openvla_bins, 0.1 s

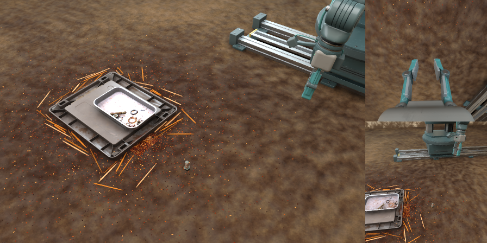R 362 -90 992, -15 76 64, 41 -54 73, 38. Camera 898, -4 -72 -69

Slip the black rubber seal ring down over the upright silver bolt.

114 125 134 121 152 144 101
